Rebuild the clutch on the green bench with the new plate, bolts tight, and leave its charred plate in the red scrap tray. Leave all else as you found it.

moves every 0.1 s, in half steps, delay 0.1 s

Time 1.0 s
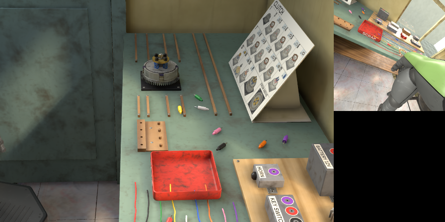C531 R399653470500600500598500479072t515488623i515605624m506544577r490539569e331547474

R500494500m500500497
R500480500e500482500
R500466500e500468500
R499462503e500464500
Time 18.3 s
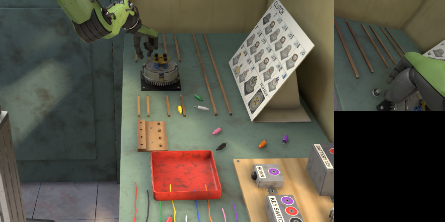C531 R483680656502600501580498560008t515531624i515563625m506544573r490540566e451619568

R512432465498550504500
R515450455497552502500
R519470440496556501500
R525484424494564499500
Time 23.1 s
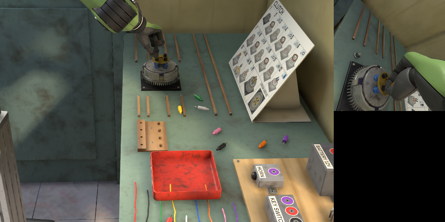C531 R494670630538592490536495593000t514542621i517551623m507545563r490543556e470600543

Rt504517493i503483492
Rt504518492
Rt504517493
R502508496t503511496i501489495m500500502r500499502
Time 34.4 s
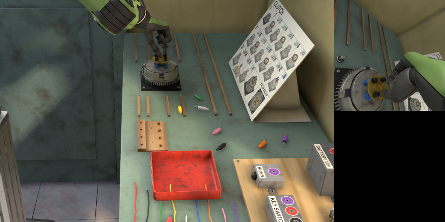C531 R498668633529594482567494574005t515532624i516562625m507543568r490540562e467605551

R488496511535604519500m500500502r500500502
R492502506532604514500m500500502
R494510502527602511500m500500502
R497516499517586507500
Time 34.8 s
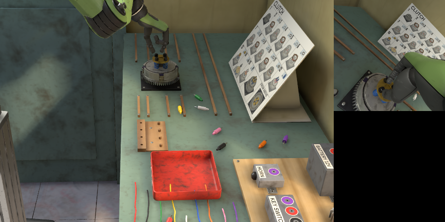C531 R494669637502600496600498498006t515532624i516562625m507544572r490540566e459613567

R499516498508562504500m500500502
R502510499501534502500
R502502499500512500500
hold
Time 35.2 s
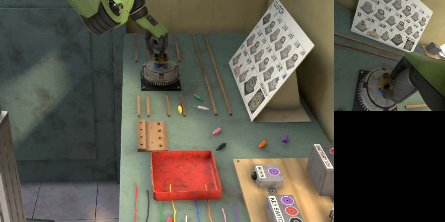C531 R494671637498600502592502462006t515532624i516562625m507544574r490540566e456615573

hold
hold
R500500500t500503500i500496500
Rt500504500i500495500
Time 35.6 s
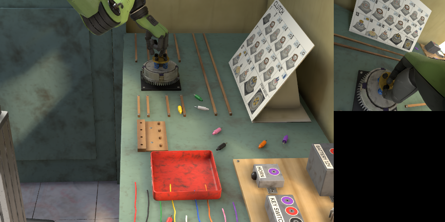C531 R494671637498600502592502461006t515532624i516562625m507544574r490540566e456615573

Ri501495500
R499500498500496500500i500499500
R500502500500484500500t501509497i502490496m500500499r500500499
R500502500499470498500t502519492i504480491m500500497r500500497
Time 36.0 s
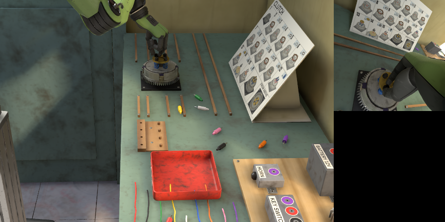C531 R494671637499600502594502465000t515535624i516558625m507544574r490540566e456614572

R500500500496452498500t502523490i504476489
R499500503492438496500t502524490m500500497r500500497
R500500500487430495500t503525489i500478488m500500497r500500497
R498506494483424493500t502518492i501484491m500500497
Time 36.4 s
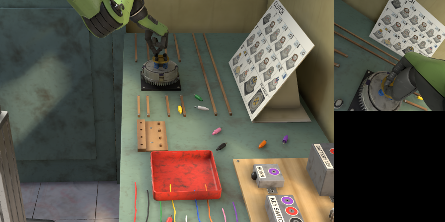C531 R494671638502600497600499505000t516541622i519550623m507544570r490540562e459613564

R498506494475412488500i502483491m500500497r500501497
R497508492469400483500t501516493i502484492m500500497r500501497
R499508491468402478500t501515494i503486493m500500497
R499510491472412478500t499513495i502488494m500500497r500501498
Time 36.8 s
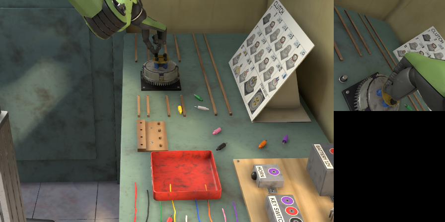C531 R493671639516598486580495560000t519541622i518551623m507544567r490541558e462611558

R500510490479432480500t498511496i502489495m500500497r500501498
R503510491485452486500
R508508490492476491500t496509496i502489495m500501498r500501499
R509508492t496510496i502488495
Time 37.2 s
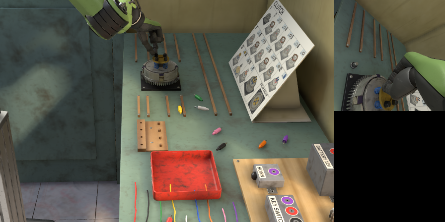C531 R493671638535593486547496588000t521542622i517552623m507544564r490542556e464608552

R508508494497498499500
Rt496511496
Rt496507498i502491497
Rt495504499i501494498m500500501
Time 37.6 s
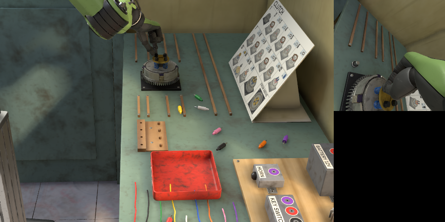C531 R492671638536592486545496589000t521542622i517552624m507545563r490543556e464608551

R510506493498502501500t495501500i500498499m500500502r500499503
R510504493499506503500t495495501i499505500m500499507r500499505
R512498492503522505500t494491502i498509502m499500507r500498509
R512492492508542512500t494489502i499509501m499499504r500498507
R512486489516566516500t492488502m500500502r500499505
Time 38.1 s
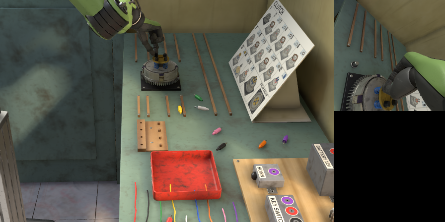C531 R493670638532594484553496585000t519538623i516559625m506544570r490541563e464608552

R509484489525586519500t497494501i500502500m500500502
R507486483526596516500t499499500m500500502
R506492477524598513500t501502500m500500502
R505496472520600508500m500500502
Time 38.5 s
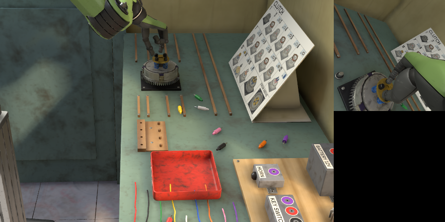C531 R494668635513598487589495546009t514529625i516562625m506544572r490540566e463610556

R507498471517600503500
R505504475517600500500m500500502
R500510483518596497500
R499514491515578494500
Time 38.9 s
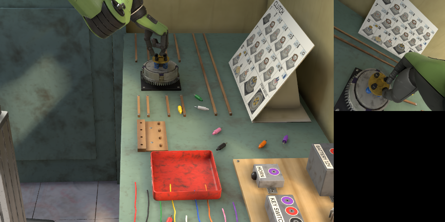C531 R494669630502600496597497476006t515532624i516562625m506544574r490540566e459613565

R499516496513558494500
R499510496507532495500
R501504497
hold
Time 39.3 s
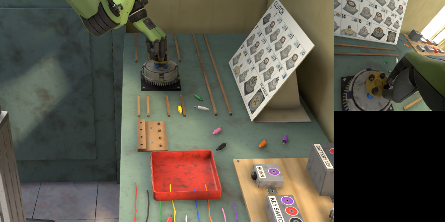C531 R494671630506600503578498437006t515532624i516562625m506544575r490540566e456615572

hold
Rt500504500i500497500
Rt500505500i500496500
R502500499500498500500t500505500i500496500
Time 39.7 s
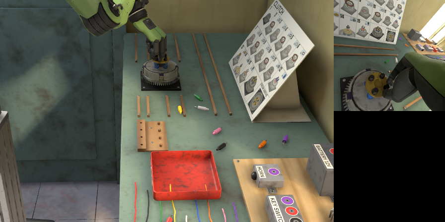C531 R494671630506600503577498437003t515534625i516560625m506544575r490540566e456615572

R502500499500496500500t500504499i500496499m500500499
R502500499497488502500t501513495i502487495m500500497r500500498
R502500499495476503500t503522491i504480491r500500497
R502500499492460506500t502521492m500500497
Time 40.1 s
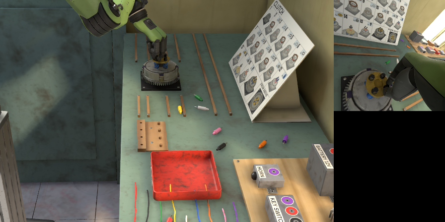C531 R494672629504600502583498444000t515537624i517557625m506544572r490540564e457615571

R503500501489446505500t502522491i503481491m500500497r500500497
R502502503486438505500t503523490i502480491m500500497r500500497
R501502502485432503500m500500497
R501502502481422501500m500500497r500500497
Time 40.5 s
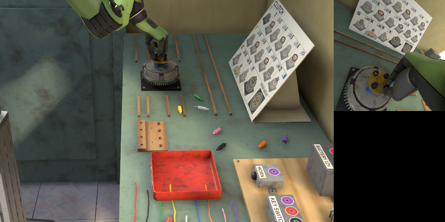C531 R494672630501600495597498477000t515537624i516557624m506544569r490540561e458614566

R499502503479412498500
R499502503477406494500t503522491i504481491m500500497r500501497
R497502502477406492500t502521491i503482492m500500497
R497502502480412489500
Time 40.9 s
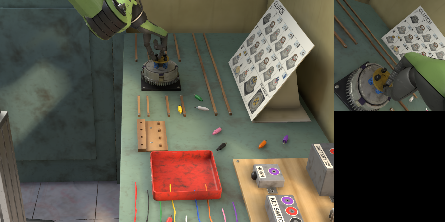C531 R494672630511598483592497538000t516537624i516556624m507544566r490541558e462610556

R496502501484422487500m500501498r500501498
R497502499489440488500
R497502499494458492500
R498502501498478497500
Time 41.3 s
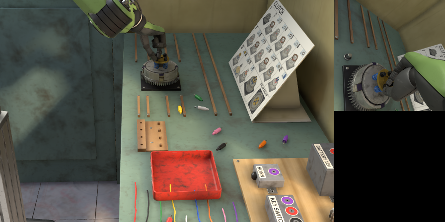C531 R494672630528594482563496578000t516537624i516556624m507545563r490542556e466605548

R500502500499492498500t502522491i504481492m500500499r500501500
hold
hold
Rt503519493i495482492
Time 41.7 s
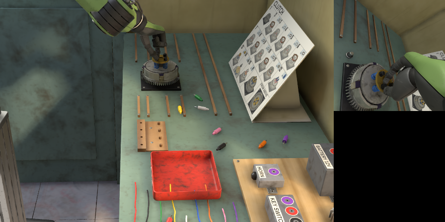C531 R495671630530594484557496582000t511547620i526551623m507545563r490543556e467604546

hold
Rt508504499i495492496m500499503r500499502
R504502495500506500500t509494502i499502500m500499506r500499505
R504496492502518503500t508488504i498511503m500500507r500496507
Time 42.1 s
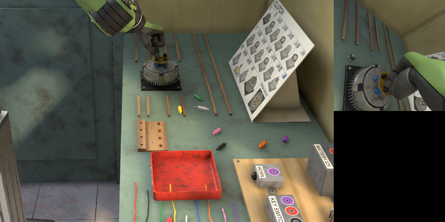C531 R494671631530594484557496582000t506545621i518550623m507545564r490542557e467604547

R505490494506534505500t508486504i497512503m500499508r500498507
R510486500510556508500t508486504i498510502m499500506r500499505
R514484513514574510500t505491502i498504501m500499504r500501503
R518488519520580511500t501498500i499500500
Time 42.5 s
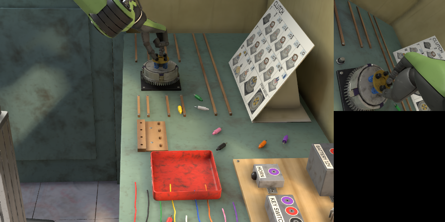C531 R495669630520596481579495561008t516531625i516563626m506544573r490540565e466606550

R523494523523582508500t499502499
R528496522522582507500t498502499
R526498521523582506500
R523502516521580502500
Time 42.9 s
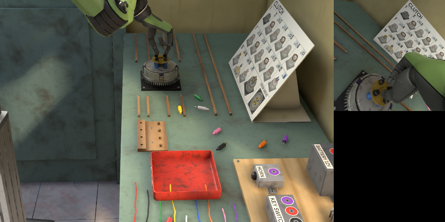C531 R499668635505599490600496506007t515531624i515563626m507543574r490540566e462611563

R514510510518578502500
R507514503511566502500
R502516499508548502500
R501508497504526499500
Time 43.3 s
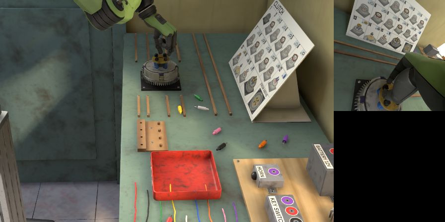C531 R501671638500600500590500456007t515531624i515563626m507543574r490540566e458612577

R501502497
hold
hold
Rt500503501i501495500
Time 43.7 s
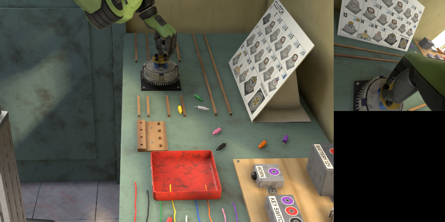C531 R502671637500600501586500449007t515531624i515562626m507543574r490540566e458612579

Rt500504500i501494500
R498500501498498501500t500504500
R498500501498496501500t500503499i500496499
R500500500498488501500t500509498i501491497m500500498r500500498
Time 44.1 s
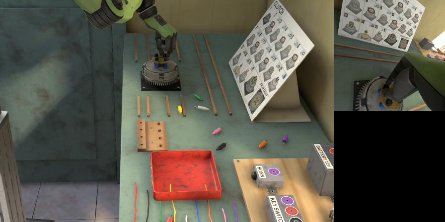C531 R502671638500600501587500450002t515534625i516558626m507543574r490540566e458612579

R500500500497476499500t501514495i502485494m500500497r500500497
R500502500496458501500t501514495m500500497
R498502501493446500500m500500497r500500497
R499502503489438498500m500500497r500500497
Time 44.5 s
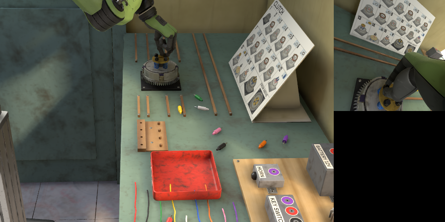C531 R502672638500600498595499470000t515536624i516556625m507543571r490540563e458612575

R499502503486434497500t501515495i503485494m500500497
R498502504479422495500t501516495i503484494m500500497r500501497
R498502504475412493500i503483493m500500497
R495504503472408488500m500500497r500501497
